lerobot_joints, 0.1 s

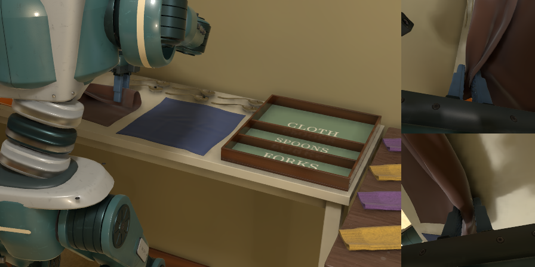R joints 66 3 -79 53 78 -90 -26, 487 2 21, -25 6 -97, 93 -25 -26, 20. L joints 28 45 -72 110 -36 -46 0, 496 129 42, 91 -25 -32, -31 8 -95, 13. Torso joints 376. Base. Camera -992 -493 719, 87 16 -46, 18 -98 1
{"right_j1.pos": 65.7, "right_j2.pos": 2.9, "right_j3.pos": -79.1, "right_j4.pos": 53.5, "right_j5.pos": 78.4, "right_j6.pos": -90.0, "right_j7.pos": -25.9, "right_grip.pos": 18, "left_j1.pos": 27.8, "left_j2.pos": 44.9, "left_j3.pos": -72.2, "left_j4.pos": 109.6, "left_j5.pos": -35.5, "left_j6.pos": -46.2, "left_j7.pos": 0.1, "left_grip.pos": 12, "t1.pos": 376.4, "forward.pos": 0.0, "left.pos": 0.0, "turn_left.pos": 0.0}

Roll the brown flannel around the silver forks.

{"right_j1.pos": 65.7, "right_j2.pos": 2.9, "right_j3.pos": -79.2, "right_j4.pos": 53.7, "right_j5.pos": 78.4, "right_j6.pos": -90.0, "right_j7.pos": -25.9, "right_grip.pos": 15, "left_j1.pos": 27.5, "left_j2.pos": 44.7, "left_j3.pos": -72.0, "left_j4.pos": 109.3, "left_j5.pos": -36.3, "left_j6.pos": -45.9, "left_j7.pos": 0.8, "left_grip.pos": 25, "t1.pos": 376.5, "forward.pos": 0.0, "left.pos": 0.0, "turn_left.pos": 0.0}
